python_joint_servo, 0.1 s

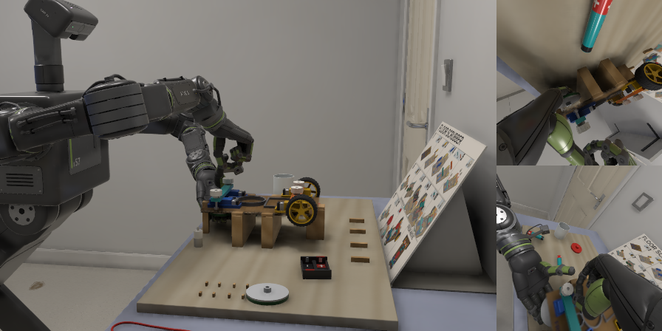R joints 103 25 -90 108 78 -57 44, 444 58 976, 0 10 -100, 68 73 7, 0, tips 18 40 106, 20 51 108, 6 44 69, -10 41 61, -21 40 56. L joints 75 63 -102 128 136 6 118, 433 52 938, 46 -79 40, -13 39 91, 96, tips 15 26 115, 21 -120 115, 4 -121 117, -12 -121 113, -29 -117 92. Torso joints 329. Base. Camera 699 -1193 1221, -17 97 -18, 99 17 -1
right.servo_j([1.793, 0.441, -1.575, 1.890, 1.364, -0.995, 0.776])
right.gripper.move(0.000)
right.move_thumb(0.018, 0.040, 0.106)
right.move_index(0.020, 0.051, 0.108)
right.move_middle(0.006, 0.044, 0.069)
right.move_ring(-0.010, 0.041, 0.061)
right.move_little(-0.021, 0.040, 0.056)
left.servo_j([1.315, 1.099, -1.785, 2.231, 2.379, 0.106, 2.060])
left.gripper.move(0.096)
left.move_thumb(0.015, 0.026, 0.115)
left.move_index(0.021, -0.120, 0.115)
left.move_middle(0.004, -0.121, 0.117)
left.move_ring(-0.012, -0.121, 0.113)
left.move_little(-0.029, -0.117, 0.092)
torso.move(0.329)
base.move(0.000, 0.000, 0.000)

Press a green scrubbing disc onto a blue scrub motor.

right.servo_j([1.769, 0.456, -1.554, 1.831, 1.483, -0.975, 0.517])
right.gripper.move(0.001)
right.move_thumb(0.018, 0.042, 0.105)
right.move_index(0.020, 0.049, 0.106)
right.move_little(-0.021, 0.040, 0.055)
left.servo_j([1.315, 1.099, -1.784, 2.231, 2.380, 0.105, 2.061])
left.move_index(0.021, -0.119, 0.115)
left.move_little(-0.028, -0.118, 0.092)
